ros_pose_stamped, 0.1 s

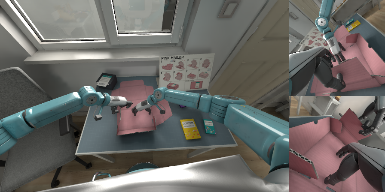R 465 -47 17, 2 0 -100, 9 100 1, 83, tips 15 -2 124, 21 95 126, 4 96 125. L 452 67 114, 3 -3 -100, -32 95 -4, 29, tips 15 -17 107, 16 -76 108, 6 -44 74. Base. Camera 132 -12 655, 60 -9 -80, -15 -99 0
right_pose: {position: {x: 0.4646, y: -0.0475, z: 0.0171}, orientation: {x: 0.047, y: 0.999, z: 0.002, w: 0.011}}
right_gripper: {position: 0.0829}
right_thumb: {thumb_x: 0.0153, thumb_y: -0.0021, thumb_z: 0.1242}
right_index: {index_x: 0.0209, index_y: 0.0955, index_z: 0.1257}
right_middle: {middle_x: 0.0039, middle_y: 0.0961, middle_z: 0.1254}
left_pose: {position: {x: 0.4522, y: 0.0670, z: 0.1144}, orientation: {x: -0.162, y: 0.987, z: -0.016, w: 0.011}}
left_gripper: {position: 0.0288}
left_thumb: {thumb_x: 0.0146, thumb_y: -0.0165, thumb_z: 0.1067}
left_index: {index_x: 0.0163, index_y: -0.0763, index_z: 0.1077}
left_middle: {middle_x: 0.0061, middle_y: -0.0445, middle_z: 0.0739}
base: {forward: 0.0000, left: 0.0000, turn_left: 0.000}

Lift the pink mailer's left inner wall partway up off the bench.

right_pose: {position: {x: 0.4606, y: -0.0494, z: 0.0043}, orientation: {x: 0.043, y: 0.999, z: -0.020, w: 0.001}}
right_gripper: {position: 0.0873}
right_thumb: {thumb_x: 0.0153, thumb_y: -0.0019, thumb_z: 0.1242}
right_index: {index_x: 0.0210, index_y: 0.0954, index_z: 0.1257}
right_middle: {middle_x: 0.0037, middle_y: 0.1056, middle_z: 0.1267}
left_pose: {position: {x: 0.4531, y: 0.0677, z: 0.1093}, orientation: {x: -0.167, y: 0.986, z: -0.020, w: 0.004}}
left_gripper: {position: 0.0251}
left_thumb: {thumb_x: 0.0174, thumb_y: -0.0185, thumb_z: 0.1056}
left_index: {index_x: 0.0167, index_y: -0.0758, index_z: 0.1078}
left_middle: {middle_x: 0.0061, middle_y: -0.0421, middle_z: 0.0740}
base: {forward: 0.0000, left: 0.0001, turn_left: 0.000}
